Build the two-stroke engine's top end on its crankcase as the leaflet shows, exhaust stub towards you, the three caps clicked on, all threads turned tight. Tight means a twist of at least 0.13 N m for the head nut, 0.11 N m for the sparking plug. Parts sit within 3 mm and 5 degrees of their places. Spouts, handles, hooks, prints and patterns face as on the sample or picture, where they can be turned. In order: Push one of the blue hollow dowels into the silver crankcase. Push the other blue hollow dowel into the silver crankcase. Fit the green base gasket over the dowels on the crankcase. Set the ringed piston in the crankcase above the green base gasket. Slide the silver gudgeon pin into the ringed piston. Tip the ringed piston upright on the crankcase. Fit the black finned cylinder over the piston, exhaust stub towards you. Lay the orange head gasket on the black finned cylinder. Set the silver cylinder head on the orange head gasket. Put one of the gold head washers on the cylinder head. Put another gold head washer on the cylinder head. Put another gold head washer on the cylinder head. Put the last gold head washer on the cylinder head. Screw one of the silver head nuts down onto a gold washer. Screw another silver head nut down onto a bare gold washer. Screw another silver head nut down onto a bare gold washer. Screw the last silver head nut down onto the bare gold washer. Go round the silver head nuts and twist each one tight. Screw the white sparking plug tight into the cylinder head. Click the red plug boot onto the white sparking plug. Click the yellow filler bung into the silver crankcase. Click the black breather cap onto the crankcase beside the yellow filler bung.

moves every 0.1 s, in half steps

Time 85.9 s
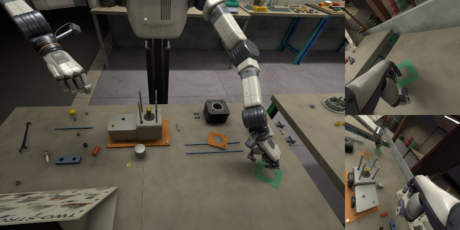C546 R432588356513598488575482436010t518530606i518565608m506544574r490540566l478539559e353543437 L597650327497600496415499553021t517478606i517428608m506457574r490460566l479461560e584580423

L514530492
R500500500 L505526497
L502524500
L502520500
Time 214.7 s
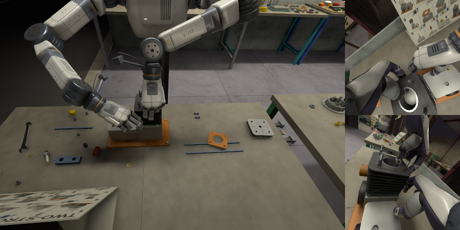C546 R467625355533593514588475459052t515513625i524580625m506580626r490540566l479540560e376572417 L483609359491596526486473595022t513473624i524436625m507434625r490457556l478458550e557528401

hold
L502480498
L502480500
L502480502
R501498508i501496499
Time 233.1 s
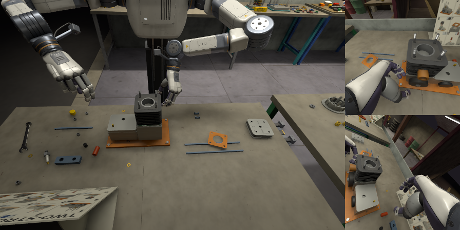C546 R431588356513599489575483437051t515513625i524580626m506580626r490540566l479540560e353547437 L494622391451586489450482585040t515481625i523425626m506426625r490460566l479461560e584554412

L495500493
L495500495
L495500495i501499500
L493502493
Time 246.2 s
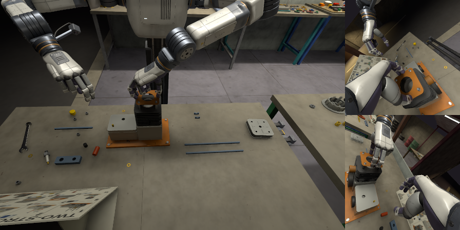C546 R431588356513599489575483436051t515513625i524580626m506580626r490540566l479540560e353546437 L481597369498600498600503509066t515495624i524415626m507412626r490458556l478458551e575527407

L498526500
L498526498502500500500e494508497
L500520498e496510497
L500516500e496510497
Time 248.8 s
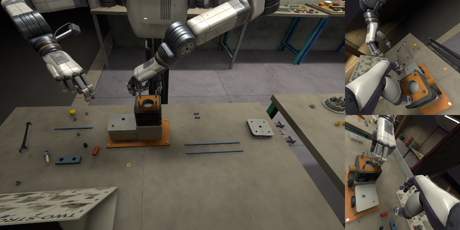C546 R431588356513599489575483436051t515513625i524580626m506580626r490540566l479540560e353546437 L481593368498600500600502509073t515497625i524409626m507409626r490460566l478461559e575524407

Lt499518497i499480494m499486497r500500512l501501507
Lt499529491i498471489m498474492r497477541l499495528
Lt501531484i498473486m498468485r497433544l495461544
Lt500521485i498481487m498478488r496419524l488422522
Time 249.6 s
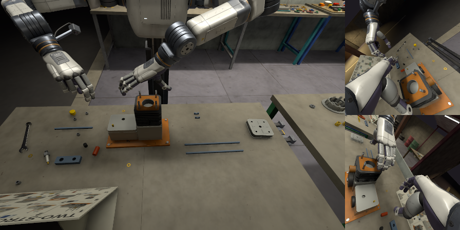C546 R432588356513599489575483436051t515513625i524580626m506580626r490540566l479540560e353546437 L481593368498600500600502509096t515536606i521371607m504370608r488377609l469379588e575524407

L544488504500488500500t500488510i500512510m500512510r500508508l502511510
L582478505500476498500i500512510m500512510r500511509l501509508
L604472507502468498500t500490506i500512508m500512508r500505504l500503503e581458558
L608478508502466500500t500494504i500506504m500506504r500505503l500502501e578460563
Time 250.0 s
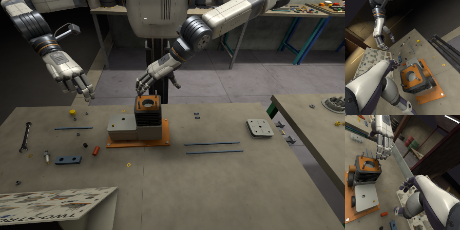C546 R431588356513598489575483436051t515513625i524580626m506580626r490540566l479540560e353546437 L493590369499600500598501520096t515525616i521382617m504382619r488383616l471389597e586519415

L606492508502466500500t500496502i500504502m500504502e573474564
L606510508500466498500t500497502i500501500m500501500e566484563
L602528507500468498500t500498500i500506502m500504501e558494560
L601538506502468498500t500505497i500501501m500500501e555514555
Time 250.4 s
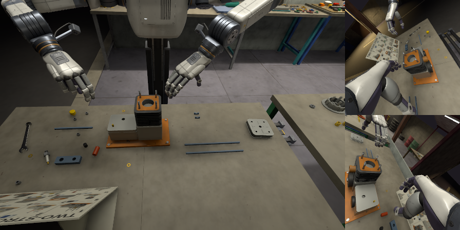C546 R431588356513598489575483436051t515513625i524580626m506580626r490540566l479540560e353546437 L518591371499600500588501547096t515519619i521389620m504388621r488386618l471390598e601515428

L601546506502468498500t500499500m500501501e559542556
L599548506502468498500t500484505i500505502m500504501e560556560
L597548506500468498500t500497502i500499500m500499500e552554560
L599548506500468498500t500498501i500503501m500501500e544542561
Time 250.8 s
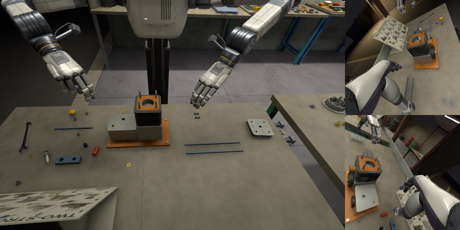C546 R432588356513598489575483436051t515513625i524580626m506580626r490540566l479540560e353546437 L537600372499600501577500564096t515512622i521392622m504390623r488387618l471390598e613525441

L597546506500468498500t500507498i500496499m500497499l501500501e539542562
L599546506500468498500e533538561
L601548506500468498500e526532556
L599548506500468498500
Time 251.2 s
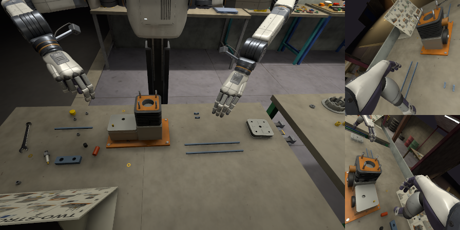C546 R431588356513599489575483436051t515513625i524580626m506580626r490540566l479540560e353546437 L560611374500600501557499582096t515518620i521387621m504387622r488387618l472390598e620533454

L599548506502468498500
L599548506502468498500
L599546506500468498500
L599546506500468498500
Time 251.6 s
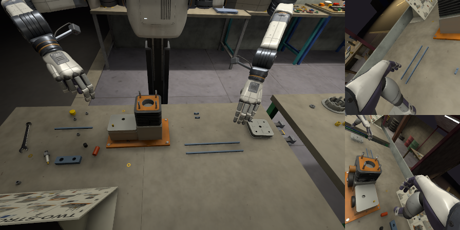C546 R431588356513598489575483436051t515513625i524580626m506580626r490540566l479540560e353546437 L581621375500600502536498593096t515518620i521387621m504387622r488387618l472390599e623537463

L599546506500468498500
L599548506500468498500
L597548506500470498500
L594550507500470498500
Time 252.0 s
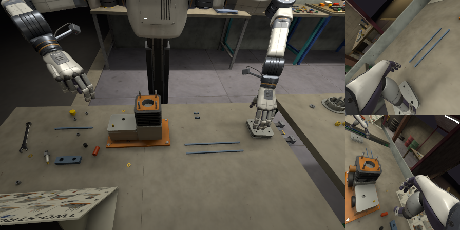C546 R431588356513599489575483436051t515513625i524580626m506580626r490540566l479540560e353546437 L599630376500600503516497599096t515518620i521387621m504387622r488387618l472390599e624540467

L578556506500474500500
L558560505500482500500
L530540502500490498500
hold
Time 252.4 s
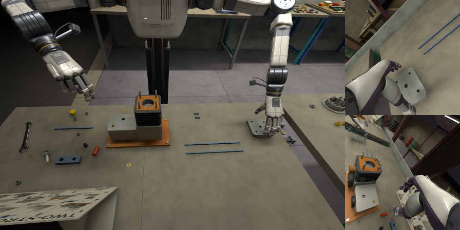C546 R432588356513599489575483436051t515513625i524580626m506580626r490540566l479540560e353546437 L615642378500600503500497600096t515518620i521387621m504387622r488387618l472390599e624543465

hold
L498498500
L500502500
L498518500
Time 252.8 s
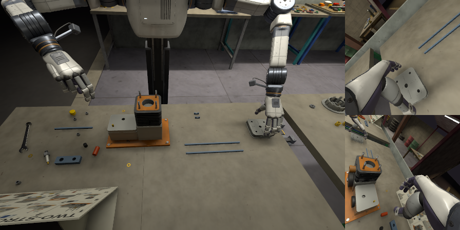C546 R431588356513599489575483436051t515513625i524580626m506580626r490540566l479540560e353546437 L614642378500600503499497600096t515518620i521387621m504387622r488387618l472390599e624543465

L498532500500502500500
L498534500
L500530500
L500526500
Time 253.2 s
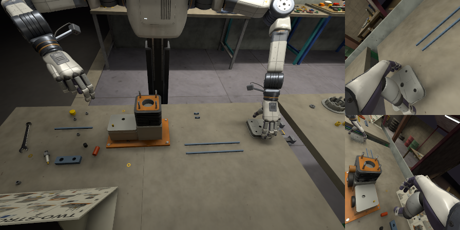C546 R432588356513599489575483436051t515513625i524580626m506580626r490540566l479540560e353546437 L614648378500600503500497600096t515518620i521387621m504387622r488387618l472390599e623546462

L500524500
hold
L500504500
L500500500
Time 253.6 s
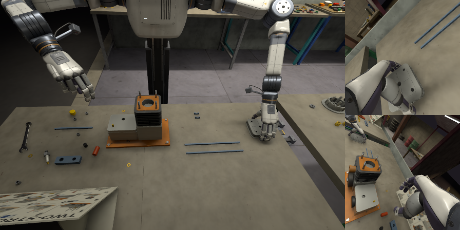C546 R432588356513599489575483436051t515513625i524580626m506580626r490540566l479540560e353546437 L614652378500600503500497600096t515518620i521387621m504387622r488387618l472390599e622548460

hold
Lt500496502i500508504m500505503r500505503l500508505
Lt500494503i500509504
Lt500494503m500505503r500505503
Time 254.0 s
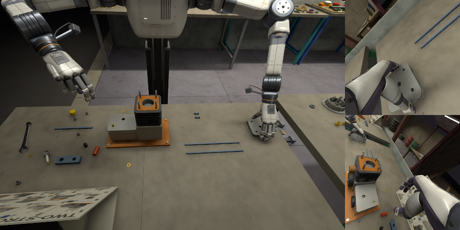C546 R431588356513599489575483436051t515513625i524580626m506580626r490540566l479540560e353546437 L614652377500600503500497600096t515516621i521392623m504391624r488390620l472397603e622548460

Lt500498501i500501500m500506501r500505502l500501501
Lm500506501r500505501
Li500501500m500505500r500505500
Lm500505500r500504500l500503501
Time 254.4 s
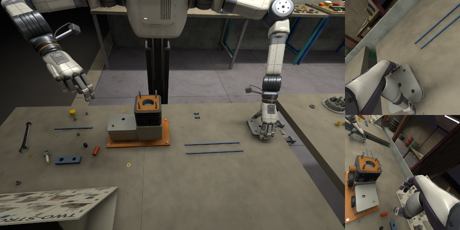C546 R431588356513599489575483436051t515513625i524580626m506580626r490540566l479540560e353546437 L614652377500600503500497600096t514518621i521392623m504398625r488397622l472398603e622547460

Lm500504500r500505500l500503502
Lm500505500r500505500l500499500
Lt501487504i500505502m500501500r500503500l500502501
Lt501474506i500511503m500504500
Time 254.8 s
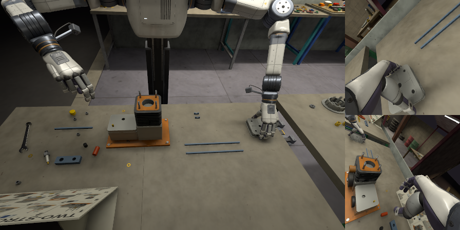C546 R431588356513599489575483436051t515513625i524580626m506580626r490540566l479540560e353546437 L614652378500600503500497600096t515519621i521394624m504401625r488401622l472400605e622547460

Lt500462506i500516504m500507500r500504501
Lt499462505i500517504m500510500r500506501
Lt498464505m500511501
hold
